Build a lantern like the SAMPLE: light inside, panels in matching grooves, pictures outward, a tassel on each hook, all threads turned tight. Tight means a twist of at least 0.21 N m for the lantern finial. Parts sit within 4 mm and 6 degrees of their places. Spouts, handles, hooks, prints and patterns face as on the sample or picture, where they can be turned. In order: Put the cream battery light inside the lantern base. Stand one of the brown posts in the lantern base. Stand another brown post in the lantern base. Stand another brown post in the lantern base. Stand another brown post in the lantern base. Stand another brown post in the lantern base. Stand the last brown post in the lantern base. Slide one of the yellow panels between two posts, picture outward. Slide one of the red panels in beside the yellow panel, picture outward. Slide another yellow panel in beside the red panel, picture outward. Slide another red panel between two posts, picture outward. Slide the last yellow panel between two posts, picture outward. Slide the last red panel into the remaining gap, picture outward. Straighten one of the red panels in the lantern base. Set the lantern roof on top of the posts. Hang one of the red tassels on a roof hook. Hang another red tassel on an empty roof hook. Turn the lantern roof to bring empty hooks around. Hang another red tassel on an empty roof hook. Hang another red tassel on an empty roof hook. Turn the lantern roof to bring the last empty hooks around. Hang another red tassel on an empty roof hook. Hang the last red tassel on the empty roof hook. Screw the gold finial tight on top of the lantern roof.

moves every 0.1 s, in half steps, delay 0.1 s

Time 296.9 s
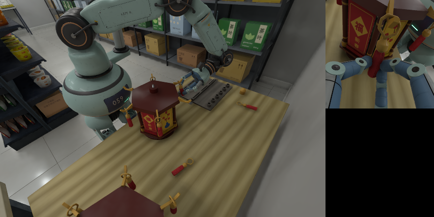C544 R517611393420540456459517590011t500478647i508504643m494507646e511521411

hold
R500502502498486498500
R498500502495474495500
R499500504493470495500
R499500504495472495500
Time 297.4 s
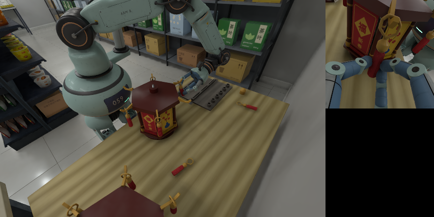C544 R517611393426540445449520584011t500478647i508504643m494507646e510518416

R498502502497484496500
R500504500
R502504500500498500500
hold
